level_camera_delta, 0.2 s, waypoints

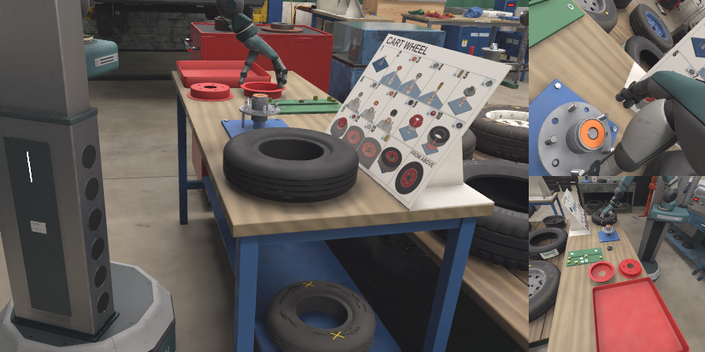R 5 306 1441, -7 100 -5, 98 8 17, 96, tips 16 -11 123, 23 105 124, 6 106 125. Base. Camera 1261, 2 39 92, 100 -5 0

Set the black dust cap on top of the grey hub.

R498498511500501499483t499517501i500484501m500487500 B500500500
